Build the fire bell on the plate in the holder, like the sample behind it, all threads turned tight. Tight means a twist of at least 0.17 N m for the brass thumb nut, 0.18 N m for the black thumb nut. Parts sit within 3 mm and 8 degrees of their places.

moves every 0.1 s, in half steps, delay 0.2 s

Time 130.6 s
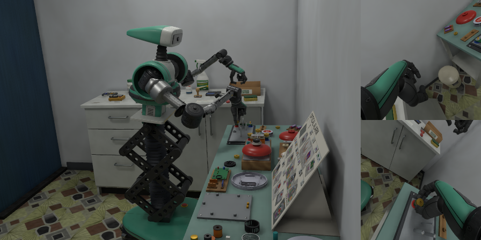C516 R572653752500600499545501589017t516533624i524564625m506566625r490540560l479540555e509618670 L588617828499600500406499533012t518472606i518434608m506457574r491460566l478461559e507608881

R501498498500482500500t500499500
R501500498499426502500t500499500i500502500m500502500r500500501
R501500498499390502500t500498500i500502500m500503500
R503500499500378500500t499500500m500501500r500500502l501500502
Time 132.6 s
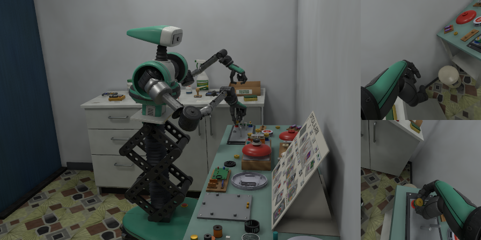C516 R572653752499600499562501579020t514531624i524567625m506566625r491540563l479539556e506621669 L588617828499600500406499533012t518472606i518434608m506457574r491460566l478461559e507608881

R502498501500376500500t501503500i500496500m499500500r499500503l500500504
R502498501502374501500i500494500m500499500
R501498503502396501500t501501500i500501500
R499498502502440501500t501505498i500501499m500497499l500500499
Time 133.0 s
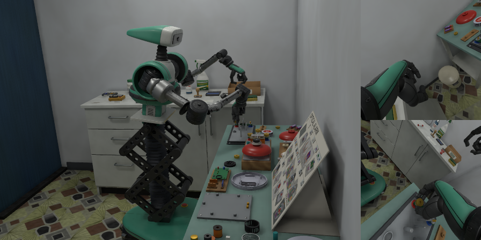C516 R573653752500600499472501596020t515532624i524565625m506568625r490540565l479539559e518613680 L588617828499600500406499533012t518472606i518434608m506457574r491460566l478461559e507608881

R500498500500500500500t500510497i499499499m500495498r500500497l500500497
R498500499498562499500t500513496i499496499m500495498l501500497
R498500499498606499500m500496499r500500497l501501497
R497498501500622500500m500495499r500500497
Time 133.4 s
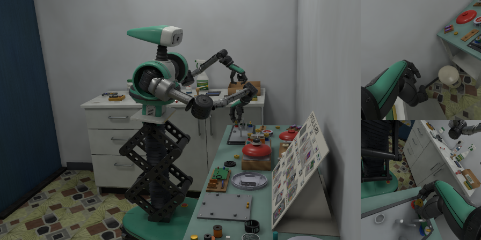C516 R573653752499600500456500590018t516532624i523565624m506566624r490540564l478539558e521612685 L589617828499600500406499533012t518472606i518434608m506457574r491460566l478461559e507608881

R497498501501624498500l500500498
R499498502501622498500r500500497l500500498
R499498502503602499500i500497499m499494498l500500498
R502498501503560499500r500501497l500501498
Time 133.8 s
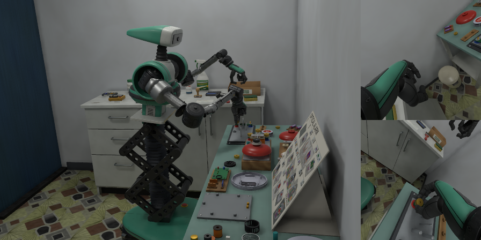C516 R572653752500600499548501588017t516533624i523565624m507566625r490540560l479540554e508618669 L588617828499600500406499533012t518472606i518434608m506457574r491460566l478461559e507608881

hold
Rt501509498i500498500r500501498l500501498
Rt501511497r500501498
Rt501507498m500497499r500501499
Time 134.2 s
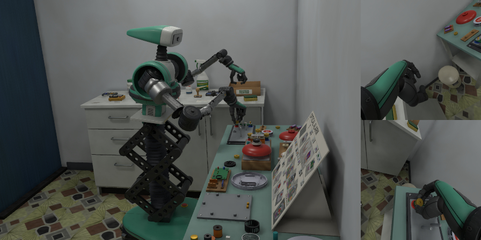C516 R573653752500600500569500572017t516533624i524565625m506565625r490541557l478541552e505620669 L588617828499600500406499533012t518472606i518434608m506457574r491460566l478461559e507608881

R500498500499502502500t500501500i500500499m500499500r500500501l500500501
R500500500499486502500t500499500i500501500m500501500
R501500498499444502500t500499500i500502500m500502500
R501500498499404502500t500498499i500502500m500503500
R501500498500382500500i500502500
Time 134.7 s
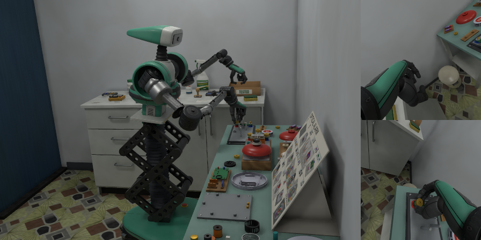C516 R572653752500600499563501577020t516531624i524565624m506566625r490541558l478541552e506620669 L588617828499600500406499533012t518472606i518434608m506457574r491460566l478461559e507608881

R502500501501376498500t499499500i500498501m501496500r500499508l501498507
R502498501502374501500t499498501i500492501m501496500
R499498502502388501500t499498501i500494501m500496501
R499498502502430501500t500499500i500499500m500499500
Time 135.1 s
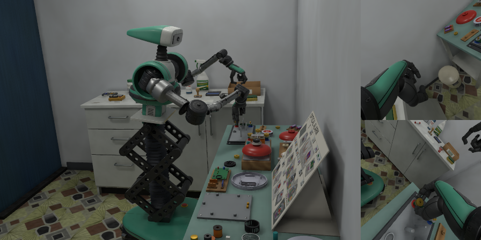C516 R573653752500600499488501599022t516529624i524566625m506567625r490540562l478540556e514615675 L588617828499600500406499533012t518472606i518434608m506457574r491460566l478461559e507608881

R498500499500486500500t500505499i499499499m500498499
R499500497498552499500t501511497i499496498m500497498r500500497l500500497
R498500496498600499500t501509498i499497499l501500497
R497500498500622500500t502507499r500500497
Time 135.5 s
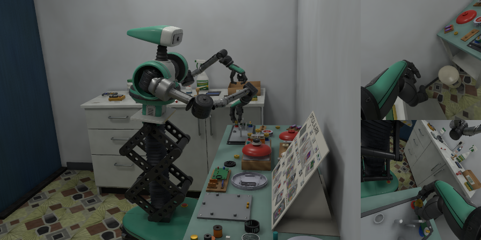C516 R573653752500600499461501592019t514530624i524563625m506564625r490540565l479539559e520612682 L589617828499600500406499533012t518472606i518434608m506457574r490460566l478461559e507608881

R498498499503624499500t502506499i499495499m500496499r500500497l501501498
R497498501503622499500t502507498i499494498m500495498l500500498e447528457
R499498502501610498500t501505499i499496499m500496499e459536485
R500498500501572498500t500501500i500499500m500499500r500500501l500500501
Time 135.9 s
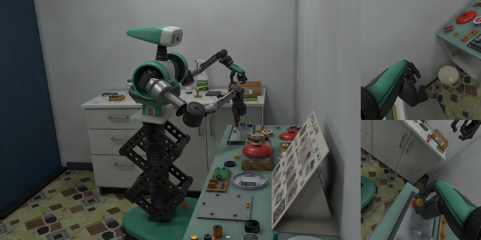C516 R573653752499600499533501594018t514531624i524564626m506565625r490540562l479540556e511617672 L588617828499600500406499533012t518472606i518434608m506457574r491460566l478461559e507608881

R500498500501522498500t500499500i500501500m500501500r500500502l500500502
R501498498500458500500t500499500i500502500m500502500
R501500498500410500500t500498500i500502500m500502500
R501500498500384500500t500497500i500502500m500503500
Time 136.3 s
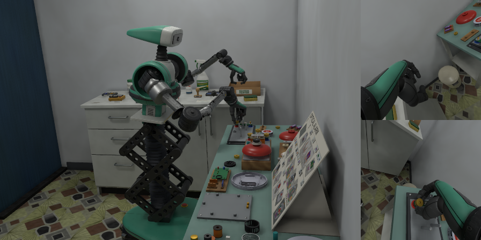C516 R572653752499600499566501575021t514530624i524565626m507566625r490540562l479540556e505622670 L588617828499600500406499533012t518472606i518434608m506457574r491460566l478461559e507608881

R500500500500376500500t501502500i500498499m500499500r500500503l500499503
R502498501500376500500t501505500m500499500
R501498503503382499500t501505500i500499500m499500500
R499498502503422499500t501502500m500499500
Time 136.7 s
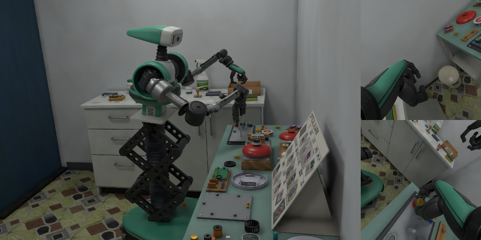C516 R573653752499600499481501598021t514531624i524566625m507567625r490540565l478539559e517615678 L588617828499600500406499533012t518472606i518434608m506457574r491460566l478461559e507608881

R499498502500472500500t500504499i500498500m500497499l501501500
R500500500498540499500t500509497i499496499m500495498r500500498l501501498
R500500500498592499500t500512496i499495498m500494498r500500497l501500497
R498500499500620500500l501500497
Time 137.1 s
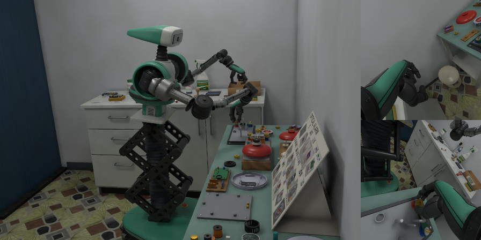C516 R573653752500600499458500591019t516532624i524564625m506566625r490540565l479539559e520613684 L589617828499600500406499533012t518472606i518434608m506457574r491460566l478461559e507608881

R498498499500624500500t501511497i499495499m500494499r500500497l500500497
R497498501501622498500m500493498r500500497
R499498502503614499500t501508498i499495499m500494498
R500498500503578499500t500503499i500498499m500498499r500500501l501500500
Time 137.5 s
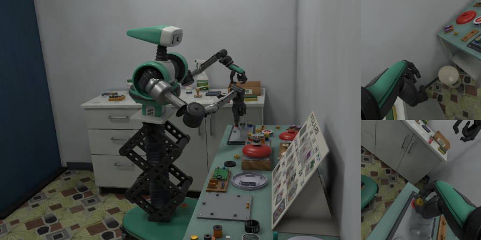C516 R573653752500600498540502592017t516533624i524564625m506566625r490540561l479539555e508619670 L588617828499600500406499533012t518472606i518434608m506457574r491460566l478461559e507608881

Rt500500499i500501500m500501500l501500501
R501498498500470500500t500499500i500502500m500502500
R501500498497418501500t500499500i500502500m500502500r500500501l500500501
R503500499500386500500t500498500i500502500m500502500
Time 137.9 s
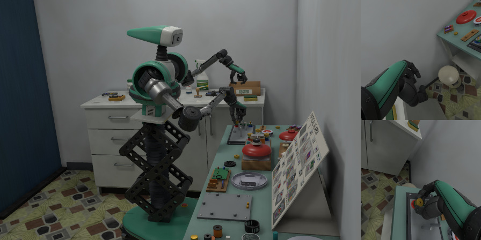C516 R572653752500600500563501578020t515531624i524566625m506567625r491540562l479539556e506620669 L588617828499600500406499533012t518472606i518434608m506457574r491460566l478461559e507608881

R502500501500376500500t499500500i500499500m500498500r499501504l500500504
R502498501502374501500t500503500i500496500m500495500
R501496503502378501500i500501500
R499496502502412501500i500502500m500501500r500500501
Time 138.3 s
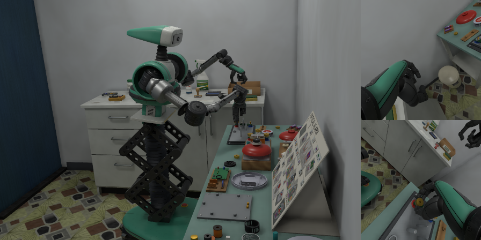C516 R573653752500600499485501599020t515531624i524566625m506567625r490540565l479539559e516614677 L588617828499600500406499533012t518472606i518434608m506457574r491460566l478461559e507608881

Rt499503499i500499500m500499499l500500499
R498500499498526499500t499508497i499495499m500496498r500500497l500500497
R498500499498584499500t500512496i499492499m499493498
R498500499500616500500t500510497i499495499m499495499r500500497l501500497
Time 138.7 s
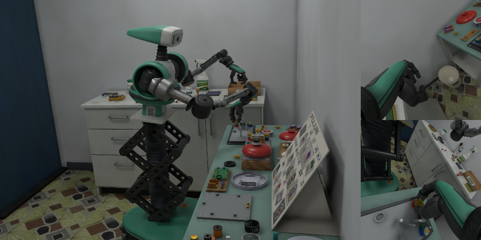C516 R573653752500600500455500589019t516531624i524565625m507565625r490540566l479539559e521612684 L589617828499600500406499533012t518472606i518434608m506457574r491460566l478461559e507608881

R498498499502624501500t500508498i500497500r500500497l501501498
R500498500500622500500t501509498i500497499m500495498l501501498
R500498500501620498500t501510497i499496498m500494497r500500497l500500498
R502498501501586498500r500500497l500500498
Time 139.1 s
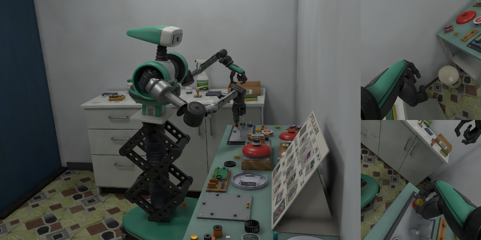C516 R572653752499600499526501597017t516533624i524564625m506565625r490540562l479540556e512617673 L588617828499600500406499533012t518472606i518434608m506457574r491460566l478461559e507608881

R502498501503542499500l500500498
Rm500494498r500501497l500501498
Rt500510497l500501498
Rt500509497i500496499m500495498
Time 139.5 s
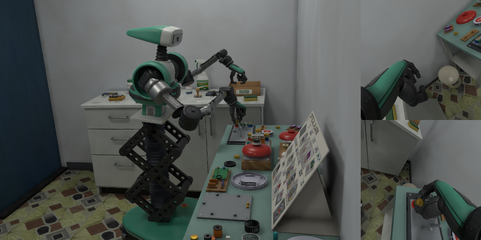C516 R572653752500600500569500573017t517532624i523564624m506565625r490540559l479540553e506620669 L588617828499600500406499533012t518472606i518434608m506457574r491460566l478461559e507608881

R501498498498502499500t500504499i500498500m500498499r500500501
Rt500499500i500501500m499500500r500499501l500499501
R499500497500470500500m500501500
R499500497499424502500t500498500i500502500m500502500
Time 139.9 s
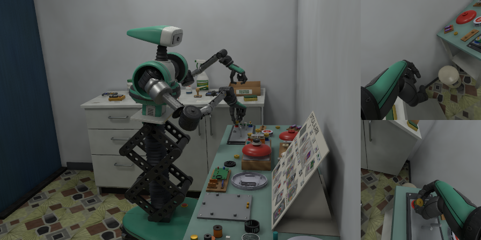C516 R573653752500600499570500572018t517532624i524564625m506565625r490541558l478541552e506620669 L588617828499600500406499533012t518472606i518434608m506457574r491460566l478461559e507608881

R501500498499390502500t500498500i500502500m500503500
R502500501500378500500t498499500i500502500m500500501r500500502l501500502
R502500501502376501500t498504500m500496500r500500508l501499507
R500498500502376501500
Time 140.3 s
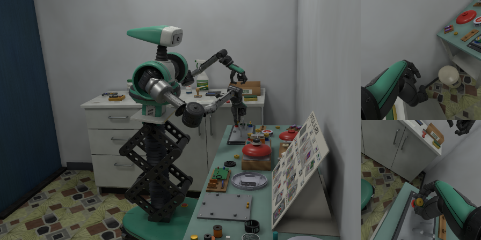C516 R573653752500600498511502599023t516529624i524567625m506568625r490540559l478540553e512615673 L588617828499600500406499533012t518472606i518434608m506457574r491460566l478461559e507608881

R499496502502402501500i500501500
R499498502500448500500t500502499i500499500m500498499
R497498501500514500500t501507498i500497500m500497499r500501498l500500498
R497500498498574499500t501513496i499495499m500495498r500500497
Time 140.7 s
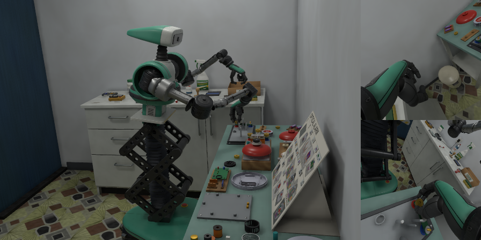C516 R573653752499600500448500586021t515531625i524568625m506565625r490540566l479539560e522611685 L589617828499600500406499533012t518472606i518434608m506457574r491460566l478461559e507608881

R497500498500612500500r500500497l501500497e442526418
R497500501500624500500i499496499m500494498r500500497l501501497
R496498502501624498500m500493498r500500497e441522441
R498498503501622498500i500495499r500500497l500500498e447540472
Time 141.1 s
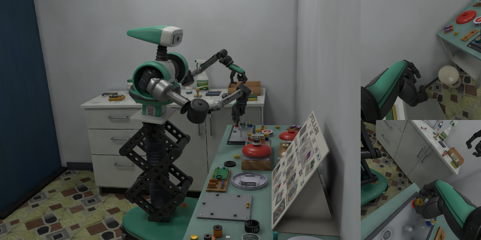C516 R573653752499600498511502599017t515533624i523566625m506565625r490540563l479539556e513615673 L588617828499600500406499533012t518472606i518434608m506457574r491460566l478461559e507608881

R499496502504598498500t501505499i500498500m500496499r500500499
R500498500504554498500t500501500i500501500m500501500r500500502l500500501
R500498500501496498500t500499500r500500502
R500500500498436499500t500499500i500502500m500502500
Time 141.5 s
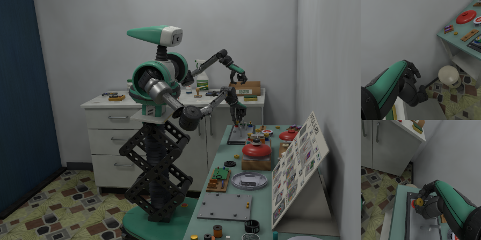C516 R572653752499600500567501574018t515532624i524566625m506565625r490540560l479540555e506620669 L588617828499600500406499533012t518472606i518434608m506457574r490460566l478461559e507608881

R503500499498398499500t500498500i500502500m500502500
R503498499500382500500i500502500m500502500
R502498501500378500500t500503500i500496500m500499499r500500504l500499504
R501496503502376501500i500490500
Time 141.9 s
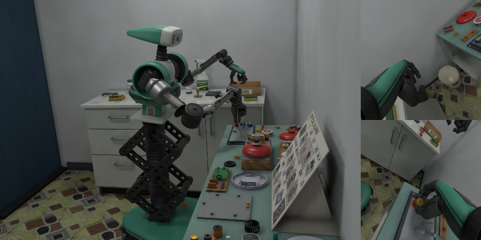C516 R573653752500600499517501599023t515530624i523569625m506568626r490540562l479540556e511616672 L588617828499600500406499533012t518472606i518434608m506457574r491460566l478461559e507608881

R499498502502396501500t501504499i500499500m500497499r500500502l500500502
R499498502500440500500t501509497i500500499m500495499r500501498l500501498
R500500500498500499500t500513496i499500499m500494499r500500497l501500497
R499498502498562499500t500512496r500500497l501500497
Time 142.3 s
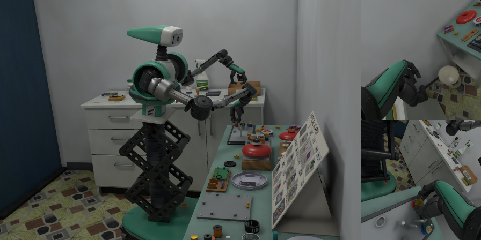C516 R573653752499600500452500588019t516531624i524564625m506566625r490540566l479539559e520612683 L589617828499600500406499533012t518472606i518434608m506457574r491460566l478461559e507608881

R497498501500604500500i500497499m500494498r500500497
R497498501501622498500t499509497i500498499m500494498l500500498
R499498502501622498500t499510497r499500497l500500498
R499498502501620498500t500511497i499498500m499493498l500500498
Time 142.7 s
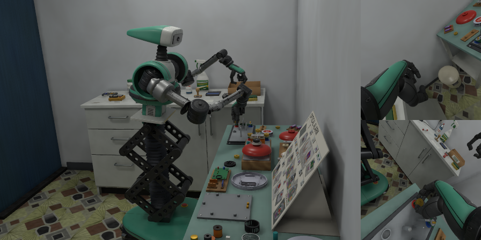C516 R573653752499600499497501600017t516533624i523564624m506566625r491540562l479540556e516615677 L588617828499600500406499533012t518472606i518434608m506457574r490460566l478461559e507608881

R500498500503600499500r500500497l500501498
R502498501503558499500r500501497l500501498
R503498499500522500500t500510497l500501498
Rt500511497
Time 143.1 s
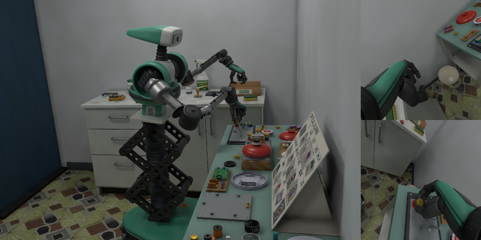C516 R572653752500600500566500575017t516533624i523565625m506566625r490540559l479540553e506619668 L588617828499600500406499533012t518472606i518434608m506457574r491460566l478461559e507608881

Ri500497499m500493497r500501499l500501499
Rt500507498i500498499m500496498
R501498498500502500500t500501500i500499500m500499500r500500501l500500501
Rt500499500i500501500m500501500r500499501l500499501
R501500498499500502500t500499500i500502500m500502500
R501500498499480502500t500498500i500503500m500502500
